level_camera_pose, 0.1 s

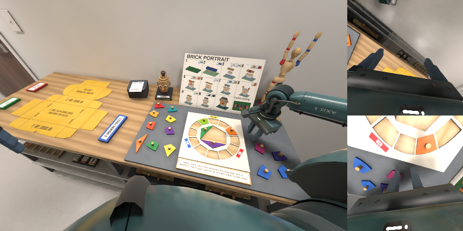R 345 463 346, 0 100 0, -28 0 96, 28. L -456 293 162, 0 100 0, -97 0 -24, 110. Base. Camera 535, 0 71 71, 100 0 0
R586616336500600500472500596028 L386573291500600500403500476110 B500500500

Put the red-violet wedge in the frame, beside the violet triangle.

R595616330500600500468500595028
